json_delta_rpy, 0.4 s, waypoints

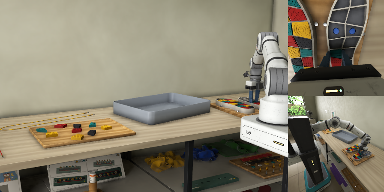R -383 -572 58, 0 -1 -100, -100 -3 0, 37. Base. Camera 1224 1017 492, -47 -86 -19, -88 47 1

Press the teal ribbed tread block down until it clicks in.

{"arm": {"position": {"x": 0.0, "y": 0.0, "z": 2.0}, "rotation": {"roll": 0.3, "pitch": 0.1, "yaw": -0.2}, "grip": 0.47}, "base": {"forward": 0.2, "left": 0.0, "turn_left": 0.0}}
